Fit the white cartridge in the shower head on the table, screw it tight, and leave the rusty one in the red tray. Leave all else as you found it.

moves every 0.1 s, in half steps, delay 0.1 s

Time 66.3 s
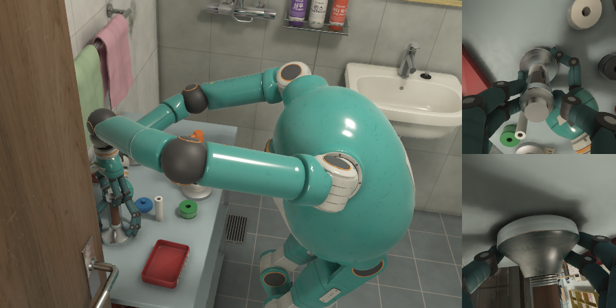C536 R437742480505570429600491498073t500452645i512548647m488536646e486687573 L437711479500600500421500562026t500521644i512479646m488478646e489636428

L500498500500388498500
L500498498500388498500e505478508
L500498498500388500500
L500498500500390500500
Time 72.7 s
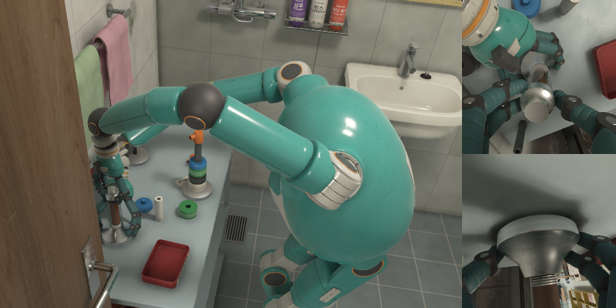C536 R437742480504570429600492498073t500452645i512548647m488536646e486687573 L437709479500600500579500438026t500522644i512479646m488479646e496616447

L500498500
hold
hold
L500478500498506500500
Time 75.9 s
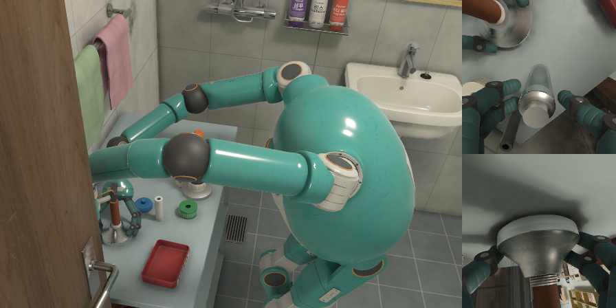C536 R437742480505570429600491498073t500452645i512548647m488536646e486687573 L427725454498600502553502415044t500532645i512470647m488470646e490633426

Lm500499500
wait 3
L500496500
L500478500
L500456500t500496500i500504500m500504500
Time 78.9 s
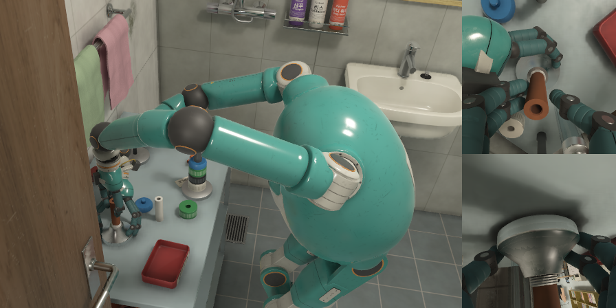C536 R437742480505570429600491498073t500452645i512548647m488536646e486687573 L438720478500600500553500415025t500520646i512479647m488479647e491626439

Lt500495500i500506500m500506500
Li500506500m500506500
Lt500500499i500501499m500506499
Lt500500499m500506499
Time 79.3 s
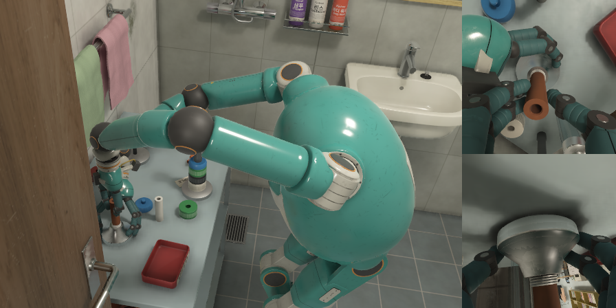C536 R437742480505570429600491498073t500452645i512548647m488536646e486687573 L438719478500600500553500415015t500516646i512483648m488485647e491626439

Lt500486495i500511496m500508497
Lt500475488i500520492m500515493
Lt500474488m500516493
L500498500t500477488i500520492
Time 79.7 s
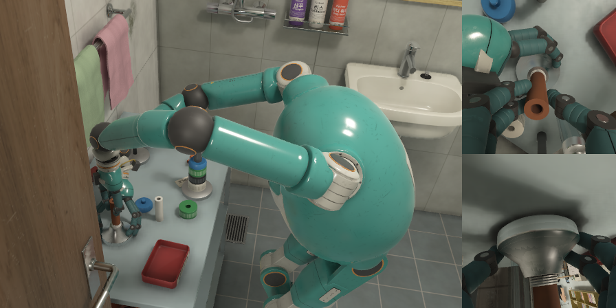C536 R437742480504570429600492498073t500452645i512548647m488536646e486687573 L438720478500600500553500415012t500515645i512484647m488487647e491626439

L500488502t500478489m500516493
L500476502
L498466500t500477488i500521491m500517492
L500462500t500474486i500524490m500519491
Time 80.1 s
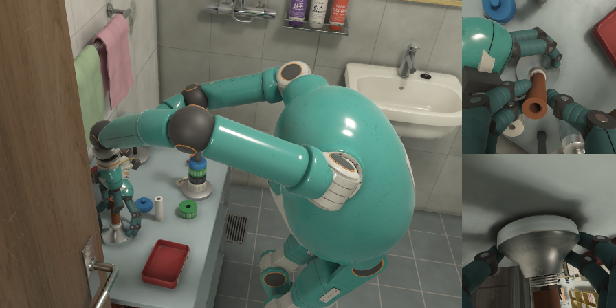C536 R437742479504570429600492498073t500452645i512548647m488536646e486687573 L438718478500600500553500415011t500514645i512484647m488488646e491625439

L502452498t500471483i500526488m500522489
L509450493500504500500t500476488i500522491m500517492
L532466476500514500500t500478489i500520492m500515493e524458474
L559488460498522498500
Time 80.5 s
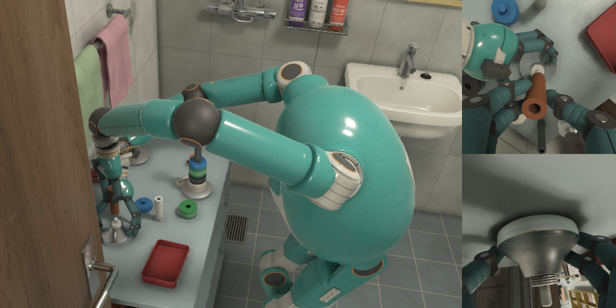C536 R437742480504570429600492498073t500452645i512548647m488536646e486687573 L438708478499600500553501415010t500513645i512484647m488488646e494619437

L574504449498528498500
L578512446500532500500
L580514444500532500500e534484416
L582514444500532498500e533502406
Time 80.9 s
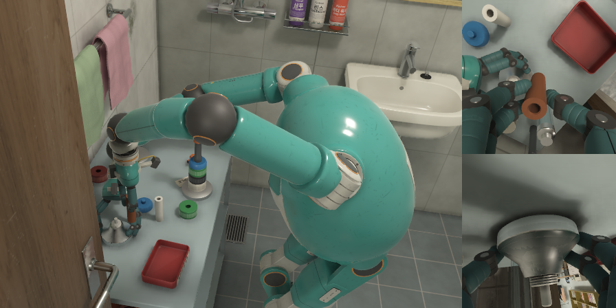C536 R437742480504570429600492498073t500452645i512548647m488536646e486687573 L453707468500600500535500406011t500514645i512484647m488488646e501610426

L582516444500532498500e531518400
L576516445500530500500e533524408
L559524456500524500500e525524432
L544538469498516498500e509532455
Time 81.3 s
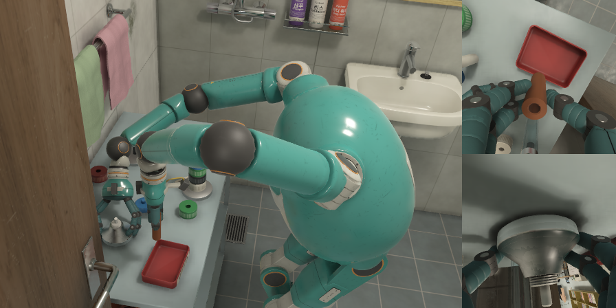C536 R437742480504570429600492498073t500452645i512548647m488536646e486687573 L470710456499600501512501401011t500514645i512484647m488488646e509612405

L521538486498508498500e496528478
L506534494
L500520500500500500500
hold
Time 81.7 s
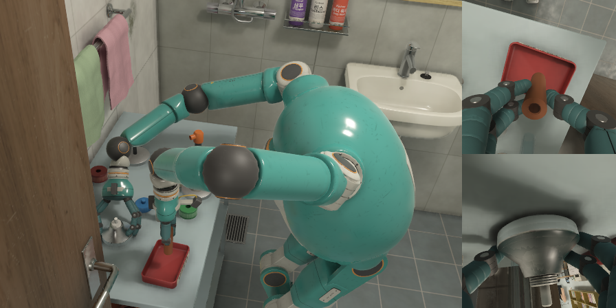C536 R437742479504570429600492498073t500452645i512548647m488536646e486687573 L476718452500600500504500400011t500514645i512484647m488488646e509618399

hold
hold
L492522499504500496500
L488544497508500495500
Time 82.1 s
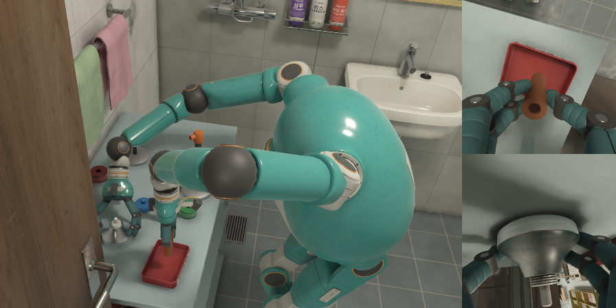C536 R437742480504570429600492498073t500452645i512548647m488536646e486687573 L476719452500600500504500400011t500514645i512484647m488488646e509618399

L492556497
L496552500502500498500
L498542502
L498530500t500484493i500516494m500512495
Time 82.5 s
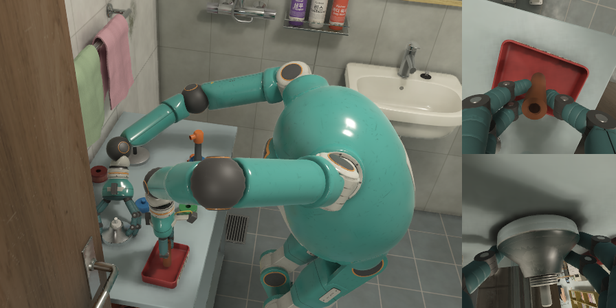C536 R437742480504570429600491498073t500452645i512548647m488536646e486687573 L475730452503600504504504400011t500514645i512484647m488488646e504625400

L500516500t500494498i500506498m500504498
Lt500501500i500499500m500499500
L500510498t500502500i500498500m500498500
Lt500503500i500497500m500497500
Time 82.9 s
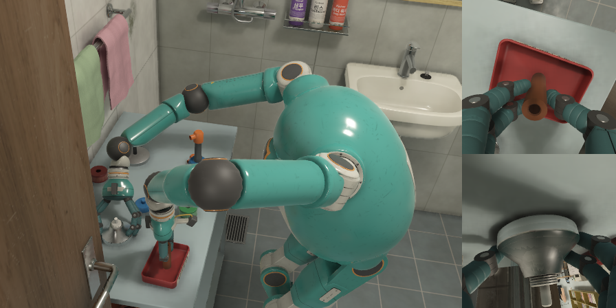C536 R437742480504570429600492498073t500452645i512548647m488536646e486687573 L475732452503600504504504400013t500515645i512482647m488487646e503627400

Lt500504500i500496500m500496500
Lt500513500i500488500m500485501
hold
Li500494499m500490500
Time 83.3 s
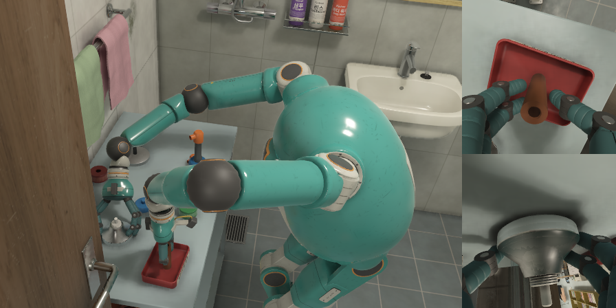C536 R437742480505570429600491498073t500452645i512548647m488536646e486687573 L475733452503600504504504400029t500523645i512475647m488478647e503627400

Li500499500
hold
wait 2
L498496500
L498478500
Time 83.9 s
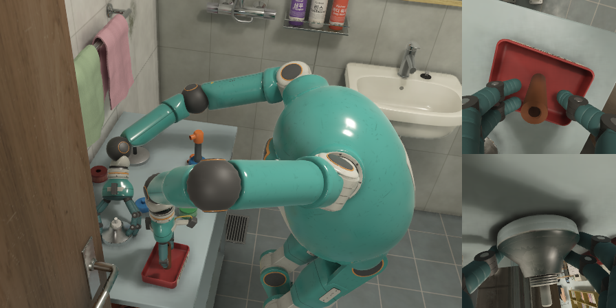C536 R437742480504570429600491498073t500452645i512548647m488536646e486687573 L475733452503600504504504400040t500529645i512472647m488472646e503627400

L500456500
L500438502
L499432508500502500500e525464494
L493442538500508500500e502470522
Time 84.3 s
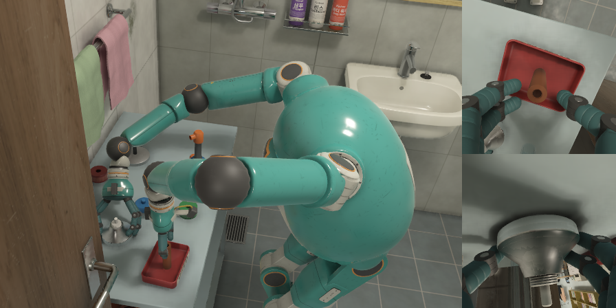C536 R437742480504570429600491498073t500452645i512548647m488536646e486687573 L475723452503600504504504400040t500529645i512472647m488472646e506623398

L485460569500516502500e478480551
L481480591498520502500
L481490601498522502500
L480502605498524502500
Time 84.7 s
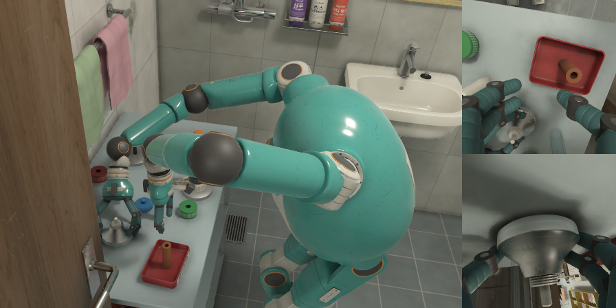C536 R437742480505570429600492498073t500452645i512548647m488536646e486687573 L472715468502600503492503400040t500529645i512472647m488472646e503618408

L480508603498524502500
L481514595498522502500
L484518585498518502500
L487516565500514502500
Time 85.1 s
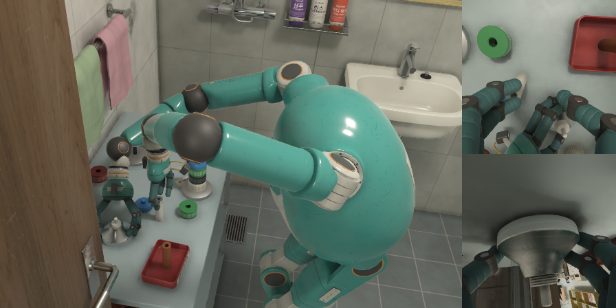C536 R437742480505570429600491498073t500452645i512548647m488536646e486687573 L467717489501600500475500403040t500529645i512472647m488472646e494622427

L491510543502510502500
L495504520
hold
L498500500
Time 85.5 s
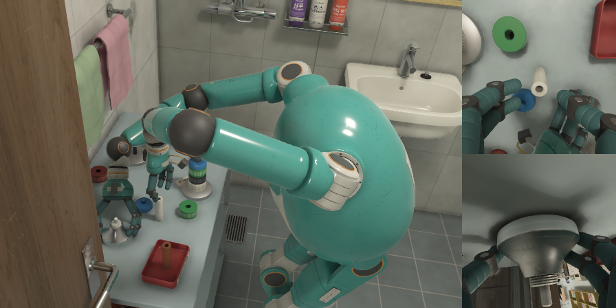C536 R437742480505570429600491498073t500452645i512548647m488536646e486687573 L466719497500600500470500405040t500529645i512472647m488472646e491625436

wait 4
L498500498
hold
hold
hold
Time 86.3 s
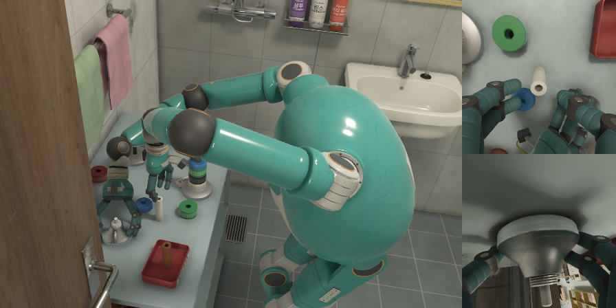C536 R437742480505570429600491498073t500452645i512548647m488536646e486687573 L466719497500600500470501405040t500529645i512472647m488472646e491625436

L496516500t500499500i500502499m500501500
L494532500t500492498i500507498m500506499
L494542500t500498500i500503499m500502500
Rt500537494i500471494 L498542500t500491498i500508499m500507499
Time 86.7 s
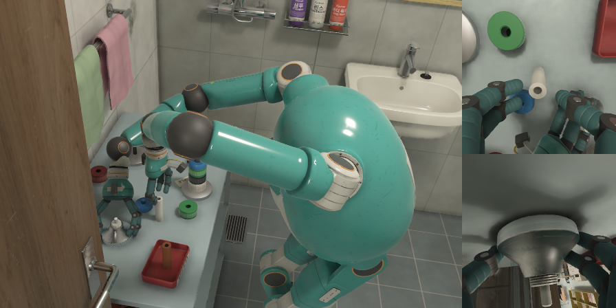C536 R437742480504570429600491498073t500452645i512548647m488536646e486687573 L465723496500600501470501405034t500526644i512475646m488474646e491627436

L500538500t500498501i500503501m500503501
L500532500t500497501m500504501
L500520500t500498502i500503501m500503501
Lt500497501i500504500m500505500
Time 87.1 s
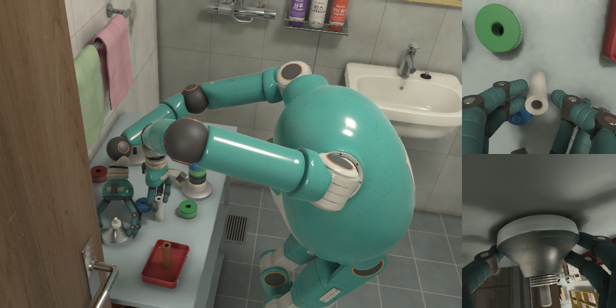C536 R437742480504570429600492498073t500452645i512548646m488536646e486687573 L465731496500600500470500405026t500522645i512479646m488478647e489632438

Lt500496500i500505500m500505500
Lt500495500i500505500m500505500
Lt500495500i500505500m500505500
Lt500495500i500505500m500505500
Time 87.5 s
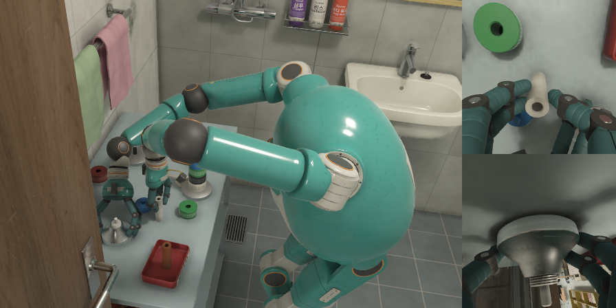C536 R437742480504570429600492498073t500452645i512548646m488536646e486687573 L465731496500600500470501405017t500518646i512484647m488483647e489632438

Lt500500499i500499500m500506500
Lt500488495i500509497m500509497
L498498500t500476488i500518492m500517492
L498480500t500473487i500520491m500518491
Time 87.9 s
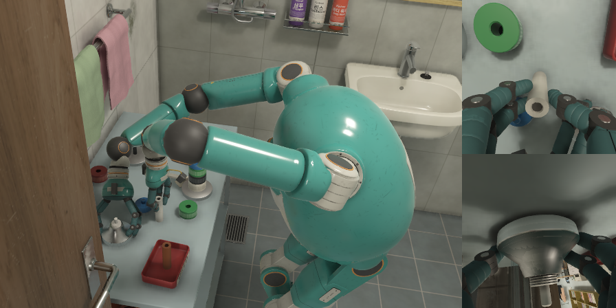C536 R437742480504570429600492498073t500452645i512548646m488536646e486687573 L465731496500600500470501405013t500516645i512485647m488486647e489632438

L500458498t500478489i500517493m500517492
L500440494500498500500t500478489i500517493m500518492e517458489
L499430486498494500500e519456483
L498424470498488500500e525454466
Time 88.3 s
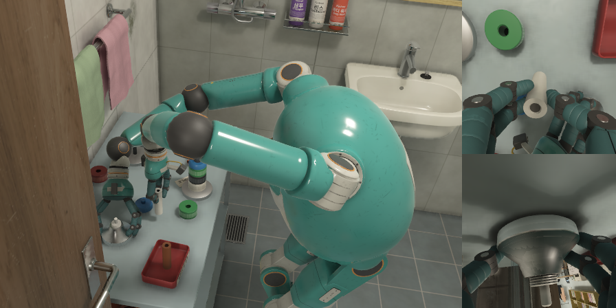C536 R437742480504570429600492498073t500452645i512548646m488536646e486687573 L465721495500600500471500404011t500515645i512486646m488486647e491627436

L498424452500480500500
L490436445500472500500
L482452449500468498500
L471472460500466498500
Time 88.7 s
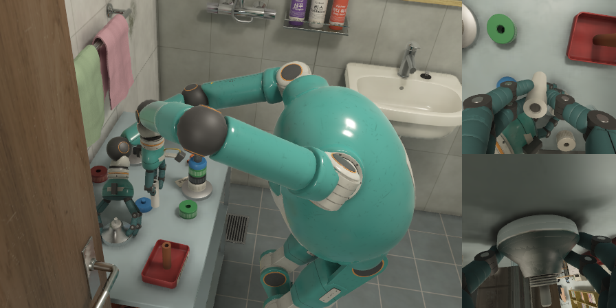C536 R437742480504570429600492498073t500452645i512548646m488536646e486687573 L463706486500600500487500401011t500515645i512486646m488486647e496618427

L464488469500464500500
L460498477498464500500
L455502483498466500500
L451504490500466500500
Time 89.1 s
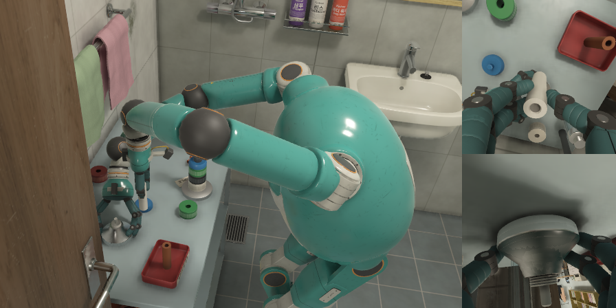C536 R437742480504570429600492498073t500452645i512548646m488536646e486687573 L456704479500600500514500401011t500515645i512486646m488486647e498617424

L448504494500466500500
L446506498500466500500
L446508500500466500500
L448512500500468500500
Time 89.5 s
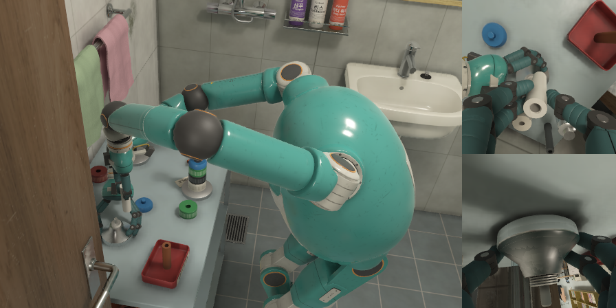C536 R437742480504570429600492498073t500452645i512548646m488536646e486687573 L444705478500600500538500408011t500515645i512486646m488486647e495620428

L456518501500472502500
L474526502500482502500
L490528501
L496520500
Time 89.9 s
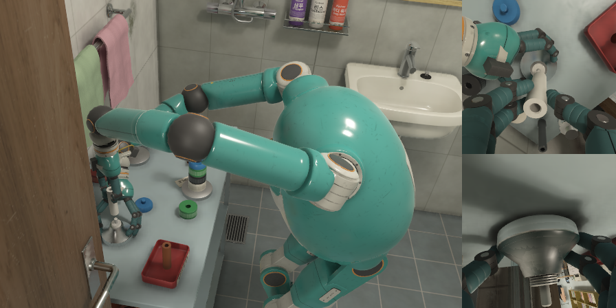C536 R437742480504570429600492498073t500452645i512548646m488536646e486687573 L437709478500600500553500415011t500515645i512486646m488486647e491626433

hold
hold
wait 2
L504508496504500504500t500479490m500519491
L508518497507500509500
